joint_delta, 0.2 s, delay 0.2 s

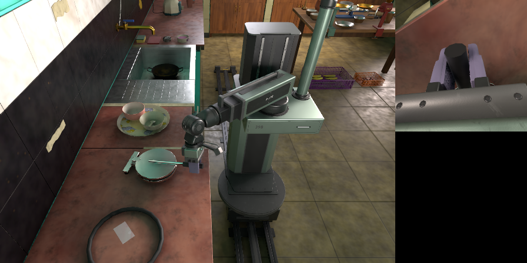R joints 53 31 31 15 -82 51, 383 -360 58, 29 4 -96, 93 -26 27, 22. Torso joints 538. Base. Camera 1083 -351 840, -76 0 -65, 0 100 0

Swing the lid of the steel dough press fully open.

R578487487731564411497 B500500500
